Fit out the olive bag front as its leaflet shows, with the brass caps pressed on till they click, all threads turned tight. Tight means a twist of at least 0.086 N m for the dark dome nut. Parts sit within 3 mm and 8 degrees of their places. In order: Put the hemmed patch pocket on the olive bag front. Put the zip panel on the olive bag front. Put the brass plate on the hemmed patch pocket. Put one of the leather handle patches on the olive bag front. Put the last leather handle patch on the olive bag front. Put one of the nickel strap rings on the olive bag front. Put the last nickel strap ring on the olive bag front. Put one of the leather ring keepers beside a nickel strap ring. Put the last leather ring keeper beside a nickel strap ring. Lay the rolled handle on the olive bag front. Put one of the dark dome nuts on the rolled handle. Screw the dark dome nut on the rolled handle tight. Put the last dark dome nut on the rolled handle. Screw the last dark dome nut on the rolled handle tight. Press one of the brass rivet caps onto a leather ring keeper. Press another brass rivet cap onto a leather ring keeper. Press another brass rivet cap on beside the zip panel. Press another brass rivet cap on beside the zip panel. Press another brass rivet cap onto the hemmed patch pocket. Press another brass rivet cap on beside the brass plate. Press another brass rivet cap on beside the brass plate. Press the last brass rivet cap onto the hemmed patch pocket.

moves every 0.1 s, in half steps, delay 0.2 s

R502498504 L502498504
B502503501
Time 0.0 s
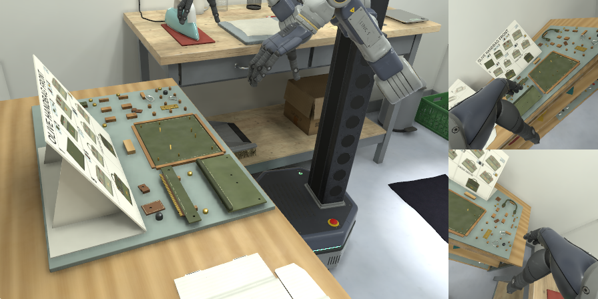C533 R484594585500600500403500475096t515488623i521606624m504606625r487607622l472604602e564594587 L535599482500600500597500525096t515512623i521394624m504394625r487393622l472396602e616601490

B508509504
B516518509
R497502495 B524527513
B530535516
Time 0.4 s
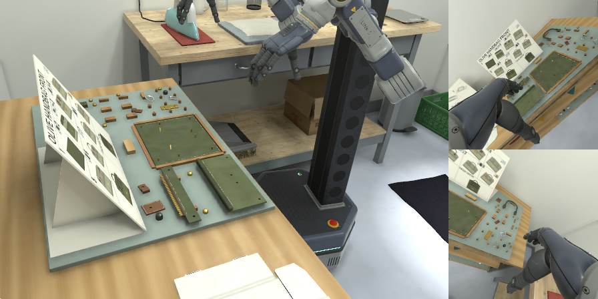C533 R483594581500600500403500475096t515488623i521606624m504606625r487607622l472604602e563594584 L535598479500600500597500525096t515512623i521394624m504394625r487393622l472396602e615601488

B534541519
B538545521
B540548522
B540549522
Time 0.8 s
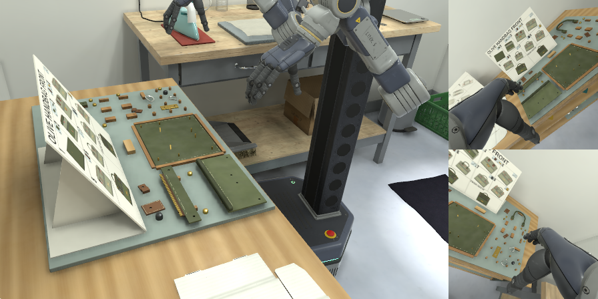C533 R476594559500600500405500470096t515488623i521606624m504606625r487607622l472604602e556594565 L533599459500600500595500530096t515512623i521394624m504394625r487393622l472396602e613601472

B539547521
B537543520
L503496505 B533539518
B528533515
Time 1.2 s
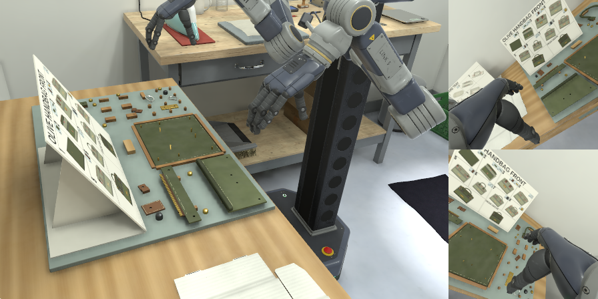C533 R467594521500600501407500463096t515488623i521606624m504606625r487607622l472604602e548594537 L532599426500600501593500537096t515512623i521394624m504394625r487393622l472396602e611601448

B522525512
B514516508
B506507504
hold
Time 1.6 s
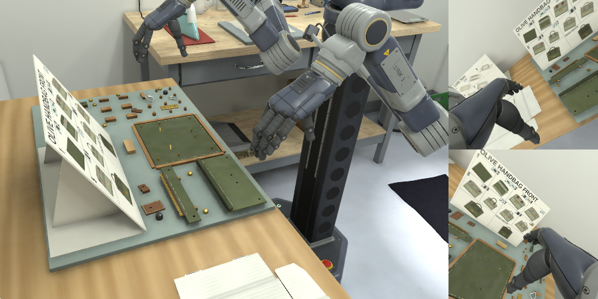C533 R464594499500600501409500459096t515488623i521606624m504606625r487607622l472604602e543594517 L532599407500600501591500541096t515512623i521394624m504394625r487393622l472396602e610601430

hold
R501500502
hold
hold
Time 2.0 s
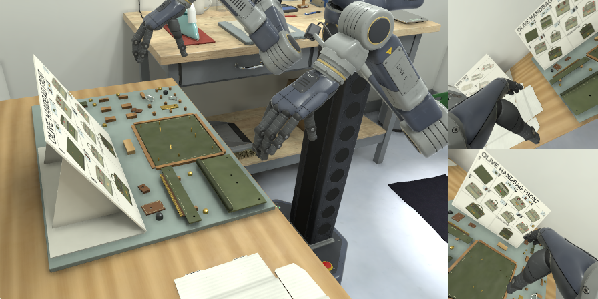C533 R464594499500600500409500459096t515488623i521606624m504606625r487607622l472604602e542594514 L533598407500600500591500541096t515512623i521394624m504394625r487393622l472396602e610601428

hold
hold
hold
hold
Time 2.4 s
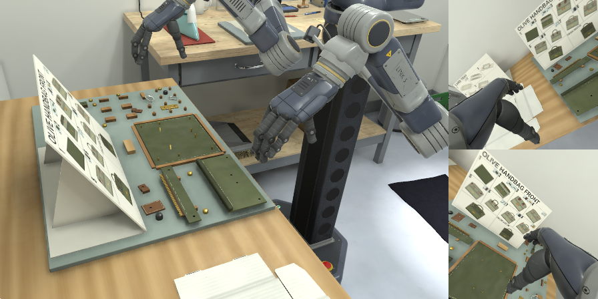C533 R464594498500600501409500459096t515488623i521606624m504606625r487607622l472604602e542594514 L532599406500600500591500541096t515512623i521394624m504394625r487393622l472396602e610601428

hold
Li499500500m500504500
Li498500500m500524497r500516501l500505502
Li496500500m501551480r500544493l502529507
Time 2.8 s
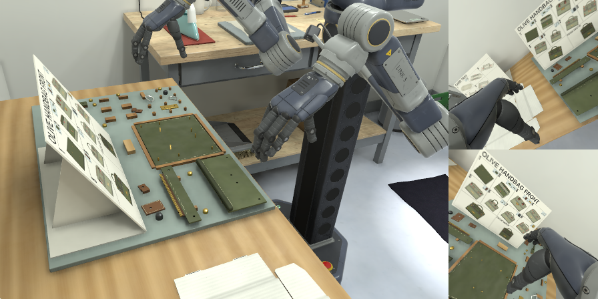C533 R464594498500600500409500459096t515488623i521606624m504606625r487607622l472604602e542594514 L533599406500600500591500541096t515512623i521394624m504394625r487393622l472396602e610601428

Li495500500m502556456r502563465l506558492
Lm502536456r503549448l507559464
Lm501513472r502521456l505535455
Lm501503491r501504479l501508466
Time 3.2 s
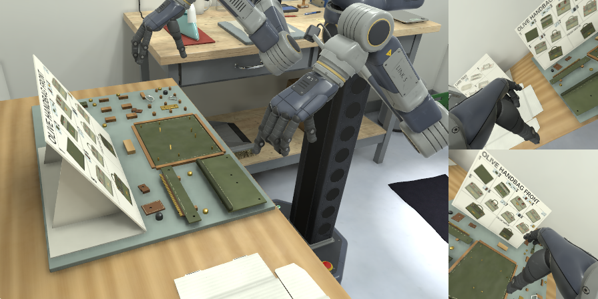C533 R464594498500600500409500459096t515488623i521606624m504606625r487607622l472604602e542594514 L533599406500600500591500541074t515512623i517395624m505451595r488449603l475440605e610601428

Lm500501495r500501496l500499486
Lt500498501i500502501r500501495l501500494
L494508511t500490501i500511501r500500496
L487522519t500489501i500512501
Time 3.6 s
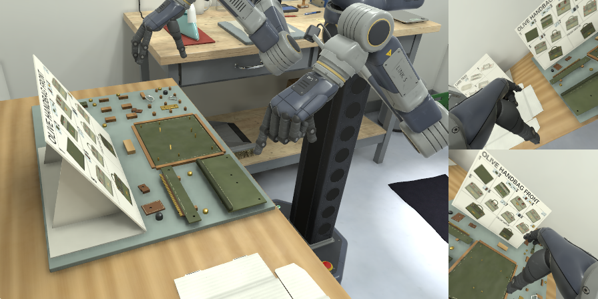C533 R464594498500600500409500459096t515488623i521606624m504606625r487607622l472604602e542594514 L533599406500600500591500541071t515512623i515396624m506457576r490460570l478461562e610601428

L474542534t500486501i500512497
L463560548i500510489
L455572556t500495499i501512482
L453576559t500500497i501510485e482550524
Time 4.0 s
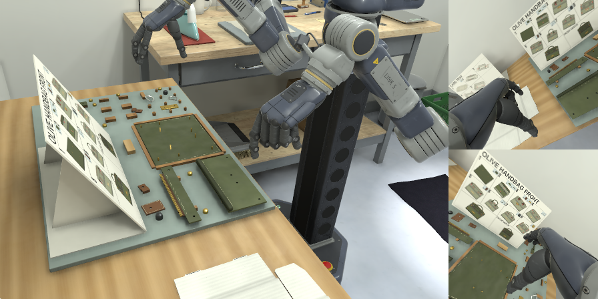C533 R464594498500600500409500459096t515488623i521606624m504606625r487607622l472604602e542594514 L528606412500600500591500541050t515499627i515411624m506456575r490460567l479461560e609605430

L451578560t500496493i501510492e481548526
L452578562t501490486i501511498e479548530
L452578562t500489484i501512500
L451578560t500490487i500505500
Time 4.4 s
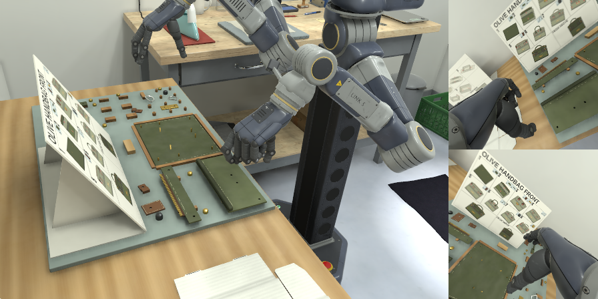C533 R464594498500600500409500459096t515488623i521606624m504606625r487607622l472604602e542594514 L517624424500600500591499541037t516493622i517425608m506456575r490460567l479461560e604616435

L452574558t500491494i500504500
L455570556t501490498
L467554544t501494500
L479536530498502501500t500495498i501507497m500500498r500499498l500500499e492514515
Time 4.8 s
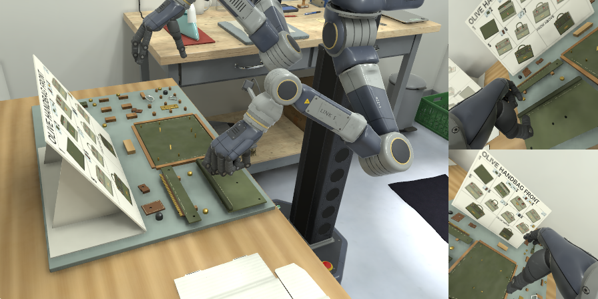C533 R464594498500600500409500459096t515488623i521606624m504606625r487607622l472604602e542594514 L507639435500600500591499541022t516481607i517433608m506456575r490460567l479461560e598627442

L490518516t501498500i500501500m500500499r500500499l500499500e498504505
Lt501497500m500500501l500500501e498502501
L501500502i500499501m500500501l500500501
Lt500493497i501507497m500500499r500500499l500500499
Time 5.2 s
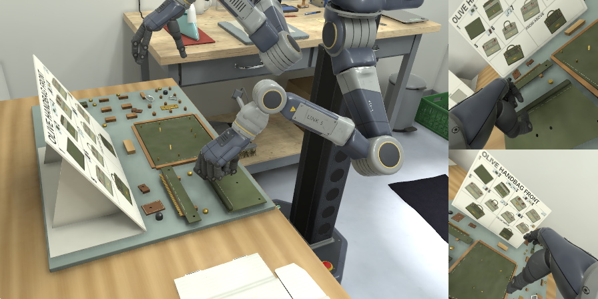C533 R464594498500600500409500459096t515488623i521606624m504606625r487607622l472604602e542594514 L501648442500600500591500540011t517474606i518438606m506457573r490460565l479461559e596631447

Lt500498500i500499500m500499500r500500501l500500499
Lm500500501l501500500
L502496504m500500501r500500501l500500501
hold
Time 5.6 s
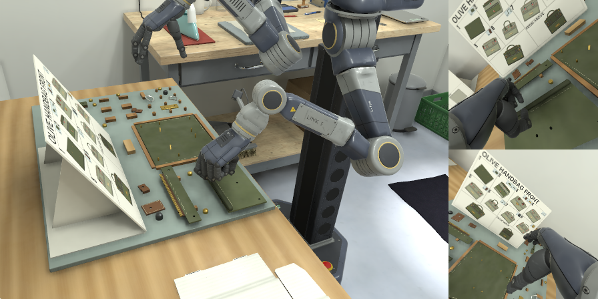C533 R464594498500600500409500459096t515488623i521606624m504606625r487607622l472604602e542594514 L501648442500600500591500540006t517469605i518439606m506456573r490460566l479461559e596631447

hold
L500504504
L497510508500498500500
L496516511
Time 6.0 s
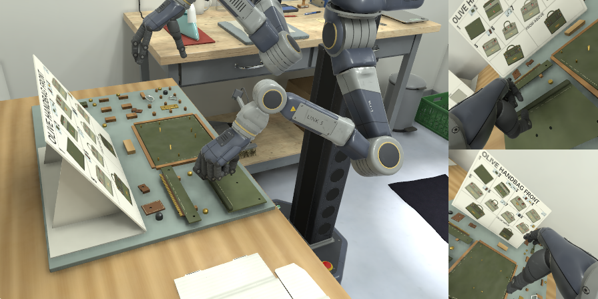C533 R464594498500600500409500459096t515488623i521606624m504606625r487607622l472604602e542594514 L501648442500600500591500540009t518470607i518435607m506457574r490460566l478461560e596631447

L494520511
L496520506
L498516505
L501512502
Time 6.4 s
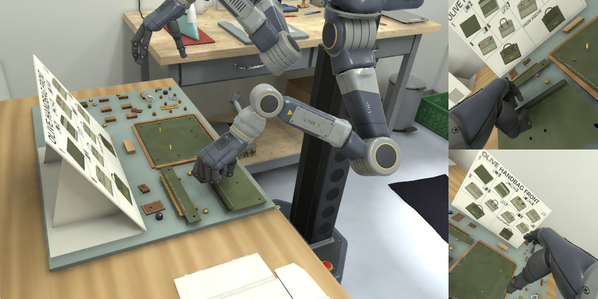C533 R464594498500600500409500459096t515488623i521606624m504606625r487607622l472604602e542594514 L500652444500600500591500541009t518470607i518435607m506457574r490460566l478461560e595632449

L501508502
hold
hold
hold
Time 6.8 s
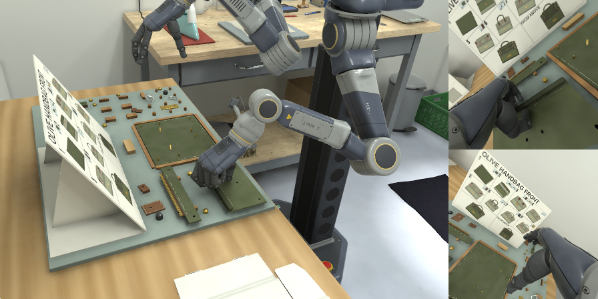C533 R464594498500600500409500459096t515488623i521606624m504606625r487607622l472604602e542594514 L500655444500600500591500541009t518470607i518435607m506457574r490460566l478461560e596633451

Lt500495500i500505500
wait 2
Li501505500
Lt500499500i501505500
Lt500504500i500502500
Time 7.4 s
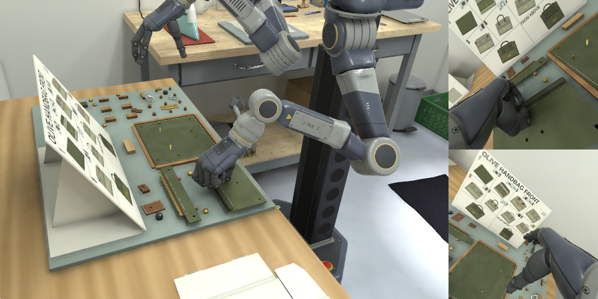C533 R464594498500600500409500459096t515488623i521606624m504606625r487607622l472604602e542594514 L500655444500600500591500541003t518466607i518439608m506457574r490460566l478461560e596634451

Lt500501499i500501499r500500499l500500499
Lt500497498i500502498m500500497r500500497l501500497
Lt501495497i501504497
Lt501495498i501505498m500500497r500500497
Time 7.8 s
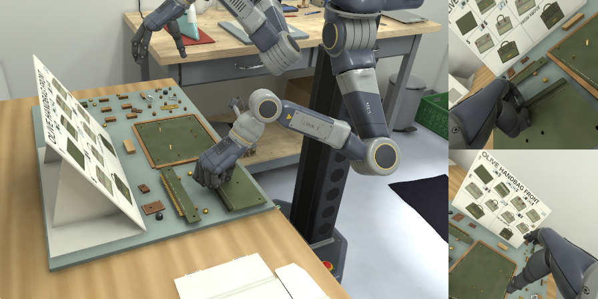C533 R464594498500600500409500459096t515488623i521606624m504606625r487607622l472604602e542594514 L500655444500600500591500541004t517468607i518442608m506457574r490460566l478461560e596633451

Lm500500497r500500497l501500497
Lm500500497r500500497
Lt500495498i501505498m500500497r500500497
Lm500500497r500500497l500500498
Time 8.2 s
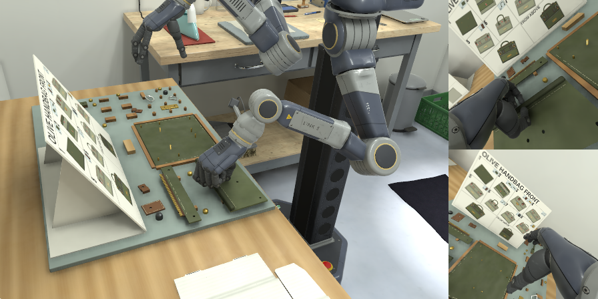C533 R464594498500600500409500459096t515488623i521606624m504606625r487607622l472604602e542594514 L500655444500600500591500541001t518466606i519443607m506457570r490460563l479461557e596634451

hold
Li501506497m500500497r500499497l500500498
L502494504
L502488504
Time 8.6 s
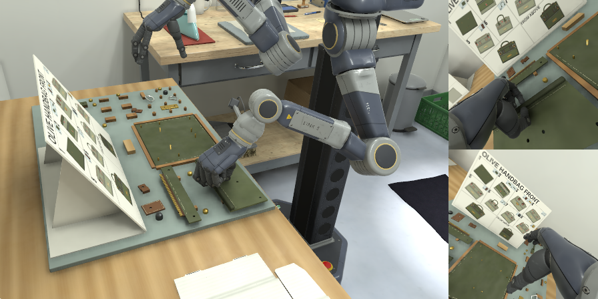C533 R464594498500600500409500459096t515488623i521606624m504606625r487607622l472604602e542594514 L500655444500600500591500541001t518466606i519443608m506457567r490461559l479461554e596634451

L501482502m500499498r499499499l500499499
L501480502
L501478502
L501482502m500499499r500498499l500499499
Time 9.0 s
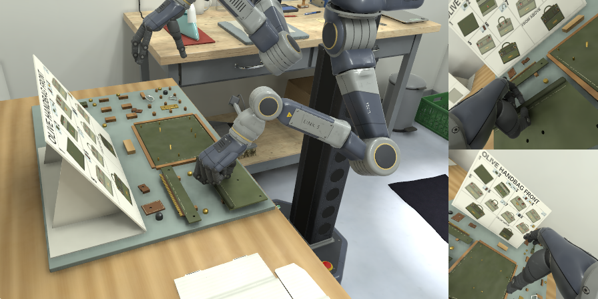C533 R464594498500600500409500459096t515488623i521606624m504606625r487607622l472604602e542594514 L500653444500600500591500541001t518466606i519443608m506457565r491460557l479461552e596633450

L502488504
L501492502
hold
hold
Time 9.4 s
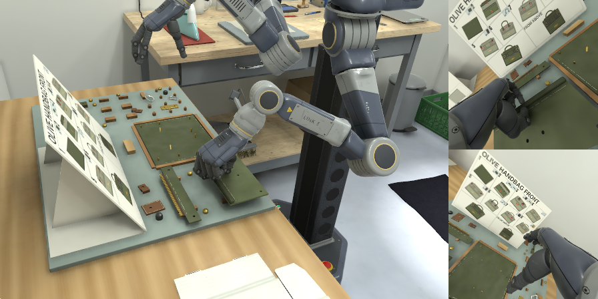C533 R464594498500600500409500459096t515488623i521606624m504606625r487607622l472604602e542594514 L500649444500600500591500541002t518466606i519443608m506455563r490458556l478459551e594632448

hold
L497498512
L490498522e489498494
L484498536e477500493
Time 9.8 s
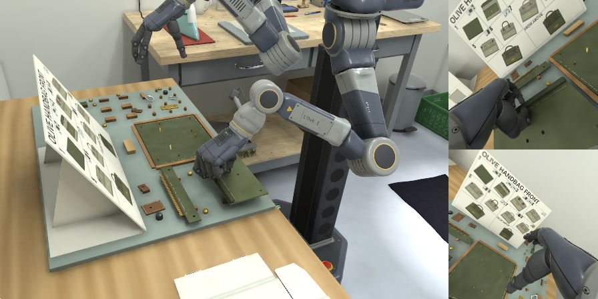C533 R464594498500600500409500459096t515488623i521606624m504606625r487607622l472604602e542594514 L500649444500600500591500541002t518466606i519443608m506455563r490457556l478459551e594632447

L476500549e465504496
L467500566e448508498
L460500580e436506499
L455500589e422506503
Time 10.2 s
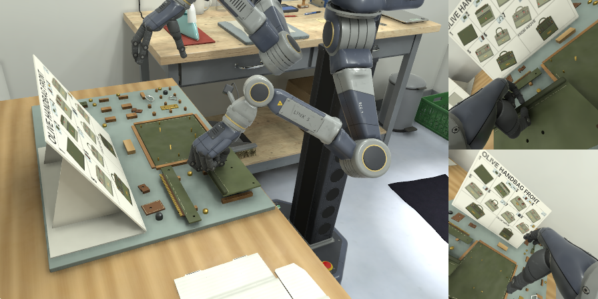C533 R464594498500600500409500459096t515488623i521606624m504606625r487607622l472604602e542594514 L495649453500600500591500541002t518466606i519443608m506455563r490457556l478459551e589632447

L454500592e416502504
L453502594500502500500e413496507
L453502594e409492513
L454500590e412488519
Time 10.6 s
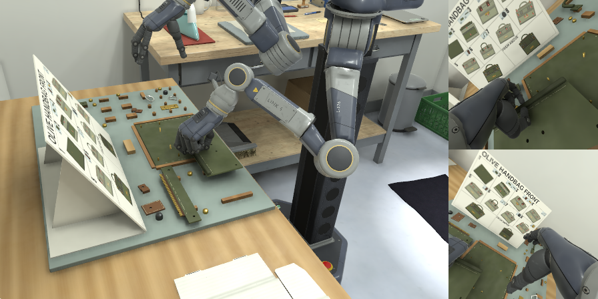C533 R464594498500600500409500459096t515488623i521606624m504606625r487607622l472604602e542595514 L485650472500600500591500541002t518466606i519443608m506455563r490457556l478459551e572633447

L457500584e421486524
L467500571e436488523
L475500556e450490521
L481500540e466492516
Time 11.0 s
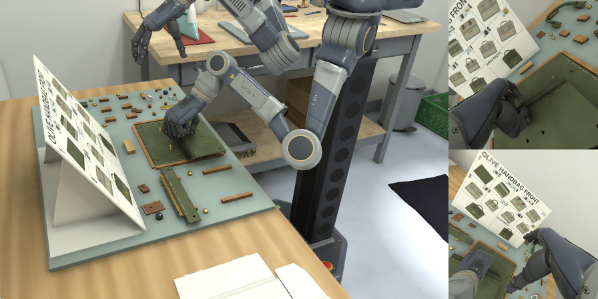C533 R464594498500600500409500459096t515488623i521606624m504606625r487607622l472604602e543594514 L475650491501600500591500540002t518466606i519443608m506455563r490457556l478459551e552631451

L488498526e478494510
L495498513
hold
hold
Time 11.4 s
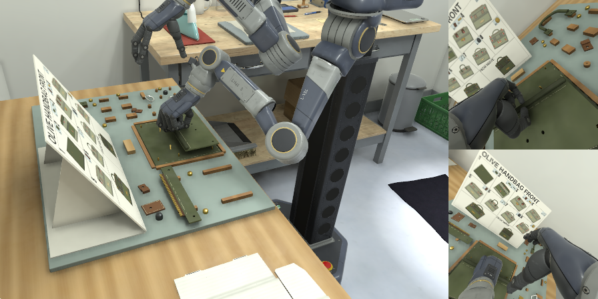C533 R464594498500600500409500459096t515488623i521606624m504606625r487607622l472604602e543595514 L471650498500600500591500540002t518466606i519443608m506455563r490457556l478459551e544629455

hold
L503502501
L501504502499500503500
L501506502
L501508502498500501500
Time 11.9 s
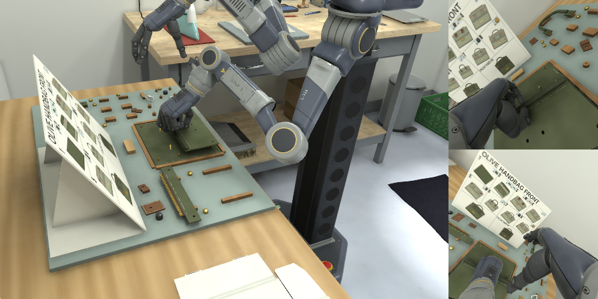C533 R464594498500600500409500459096t515488623i521606624m504606625r487607622l472604602e543594514 L471651498500600500591500540002t518466606i519443608m506455563r490457556l478459551e544629455

L501510502
L501510502
L503508501
L501508502
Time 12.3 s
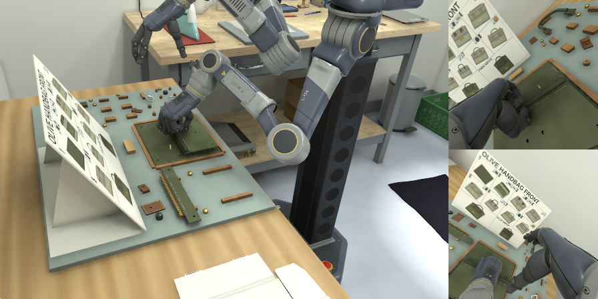C533 R464594498500600500409500459096t515488623i521606624m504606625r487607622l472604602e543594514 L471653498499600499591501540002t518466606i519443608m506455563r490457556l478459551e545630455

L501508502
L501510502
L501508502
L503504501
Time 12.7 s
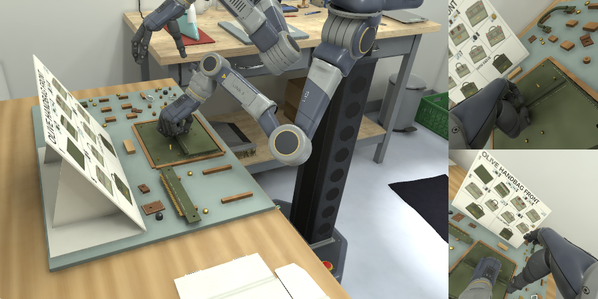C533 R464594498500600500409500459096t515488623i521606624m504606625r487607622l472604602e543594514 L471655498499600499591501540002t518466606i519443608m506455563r490457556l478459551e546631455

hold
L501500502
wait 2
Lt500497499i500503498
Lt499500500i500501500
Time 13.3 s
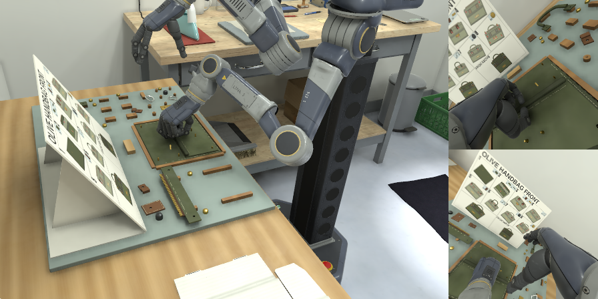C533 R464594498500600500409500459096t515488623i521606624m504606625r487607622l472604602e543594514 L471656498499600499591501540002t518466606i519443608m506455563r490457556l478459551e547631455

Lt500502500i500498500
Lt500503500i500497500
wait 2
Lt500499500i500498500m500501502r500501502l500501501
Lt500499500
Li500499500
Lm500500501l500500501
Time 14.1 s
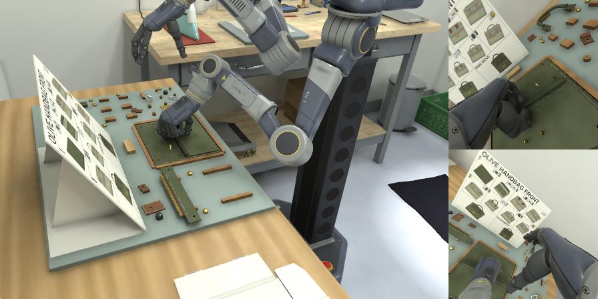C533 R464594498500600500409500459096t515488623i521606624m504606625r487607622l472604602e543594514 L471656498499600499591501541006t518469606i519440608m506455563r490458556l478459551e547631455

hold
R500504509 Lt499509500i498491500m500500503r500500502l500500502
R498514523500498500500 Lt497516501i498484500m500500506r500500504l501500503
R494530545500494500500 Lt498514501i498485500m500501507l501501503
R489546567500492500500 Lt498509502r500500504l501500502
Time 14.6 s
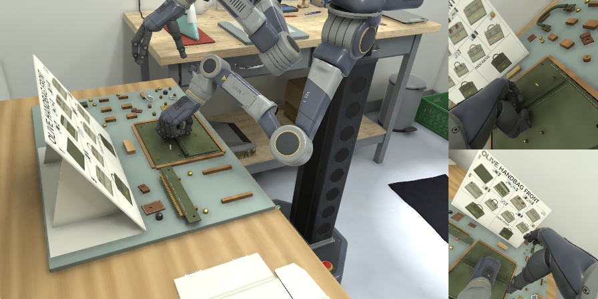C533 R464595499500600500409500458096t515488623i521606624m504606625r487607622l472604602e543595514 L471656498499600499591501540012t517472606i518434608m506456566r490459559l478460553e547631455

R485556582500492500500 Lt498505500m500500504r500500502l500500502
R484562589500490500500e482532513 Lt499504500r500500502l500500502
R485564591500490500500 L503498501t499504500r500500502
R487564590500490500500 L503494501t501503500l500500502
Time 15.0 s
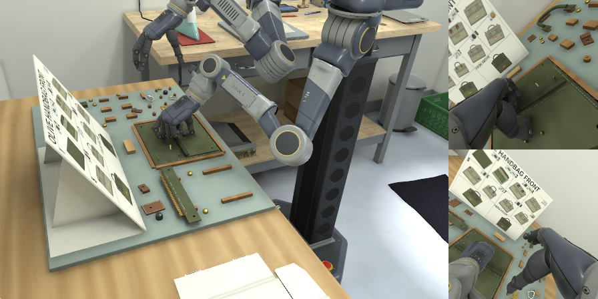C533 R460606514500600500412500453096t515488623i521606624m504606625r487607622l472604602e540602517 L470656498499600499591501541029t514483607i517422608m506456573r490459563l478460556e547631455

R486564593500490500500 L502486499t502502500r500501501
R486564593500490500500 L503478497t502498499r500501501
R485564591500490500500e453528522 L505476478l501500501
R485564591500490500500e447526524 L508480450e520494473
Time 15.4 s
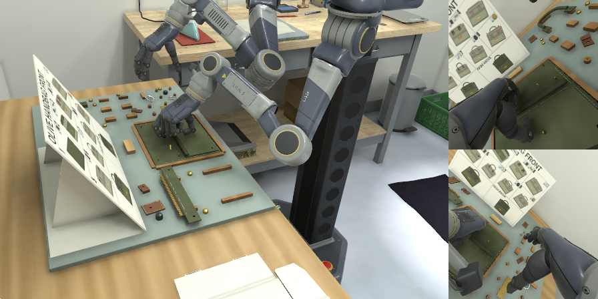C533 R457619532500600500415500447096t515488623i521606624m504606625r487607622l472604602e534610521 L471654498499600499591501540032t515486607i517422608m506456574r490459565l478460558e546631455

R486562588500490500500e445528528 L513486423t500499500e542498463
R486560584500490500500e445528534 L515492400e562502462
R488550569500492500500e455524532 L518496388l500501500e571502467
R494534549500494500500e469516523 L521498384e570500470
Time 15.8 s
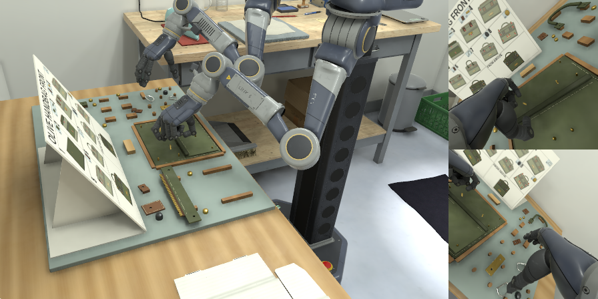C533 R453635554500600500420500439096t515488623i521606624m504606625r487607622l472604602e523616526 L473650484499600499591501541029t516484607i517422608m506456574r490460566l479460559e551630450

R497518528 L520498382
R499506512 L519496383
L518496386499500498500
L518496390e537484476
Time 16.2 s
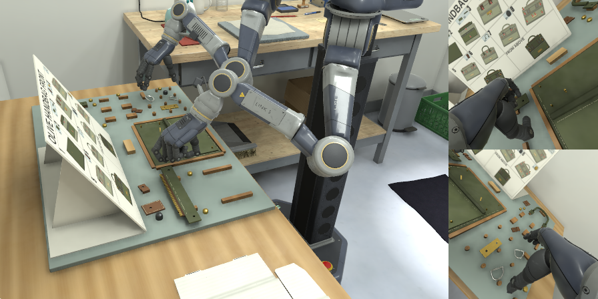C533 R451642563500600500423500436096t515488623i521606624m504606625r487607622l472604602e515620531 L476650461499600499591501540029t516484607i517422608m506456574r490460566l479461559e567630444

L513496410e530484479
L511496438e518488487
R502500504 L507498468
L504498489500498500500
